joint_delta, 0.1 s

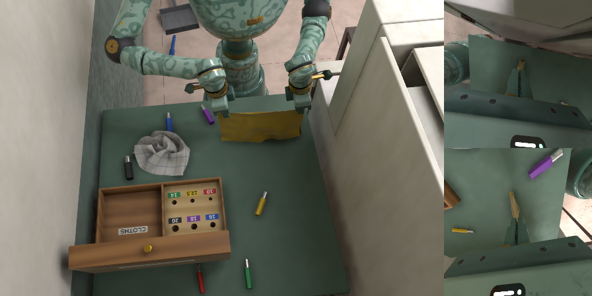R joints 29 45 -48 114 87 -103 11, 373 -201 999, 7 19 -98, -95 32 0, 3. L joints 36 -8 -39 74 63 -141 -15, 451 27 995, 4 14 -99, 95 -32 -1, 3. Torso joints 508. Base. Camera 1073 -476 2086, -47 17 -87, 38 93 -2

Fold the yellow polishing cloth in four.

R446499488523433536505503 L442533478558482522501502 B500500500
